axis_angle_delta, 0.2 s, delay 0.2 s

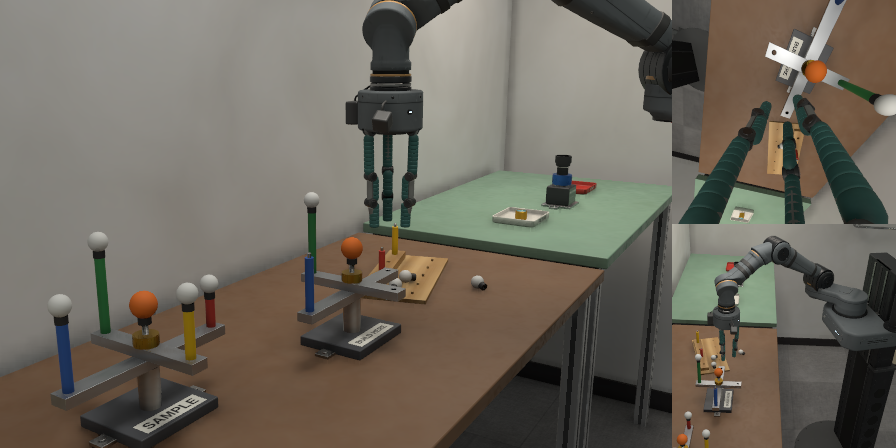R 598 48 991, 0 1 -100, 65 76 0, 40. Base. Camera 327 1143 1253, 30 -92 -24, -95 -31 0

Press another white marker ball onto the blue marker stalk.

position: -3.8 -8.8 -3.7; rotation: 0.00 0.01 -1.00 30.6
base: 0.0 0.0 0.0
